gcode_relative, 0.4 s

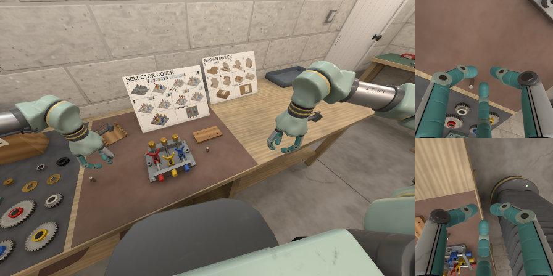R 371 -344 991, 0 0 -100, -88 47 0, 24, tips 0 -20 147, 17 10 147, -17 10 147. L 499 320 913, 0 0 -100, -27 -96 0, 24, tips 0 20 146, 17 -10 147, -17 -10 147. Base. Head -12 46. Camera 104 -17 1379, 67 -15 -72, -21 -98 0

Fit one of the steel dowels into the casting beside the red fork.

T1 G91 G1 X-0.2 Y0.9 Z0.4 A0.0 B0.0 C0.0 S24.2
T2 G91 G1 X-17.3 Y47.9 Z-19.1 A0.0 B0.0 C0.0 S23.9
